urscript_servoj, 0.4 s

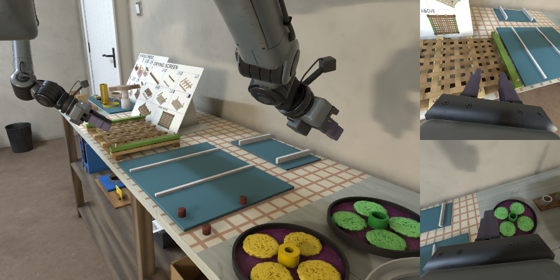R joints 89 69 -124 106 -3 -37 -74, 599 -395 210, 82 -7 -57, -8 -100 0, 0. L joints 26 77 -117 126 59 -17 -136, 276 297 97, 79 -24 -57, -30 -95 0, 40. Torso joints 513. Base. Camera 50 -813 418, 48 81 -33, 86 -50 0
servoj([1.5494, 1.2049, -2.1555, 1.8569, -0.0603, -0.6539, -1.2919]) # right
rq_move(255) # right
servoj([0.4555, 1.3502, -2.0499, 2.2027, 1.0230, -0.3048, -2.3823]) # left
rq_move(147) # left
set_torso([0.513])
set_base([0.000, 0.000, 0.0000])

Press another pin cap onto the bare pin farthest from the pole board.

servoj([1.5496, 1.2053, -2.1555, 1.8565, -0.0602, -0.6527, -1.2922]) # right
servoj([0.4442, 1.1273, -2.0046, 2.2322, 1.0249, -0.4488, -2.5715]) # left
set_base([0.000, 0.000, -0.0002])
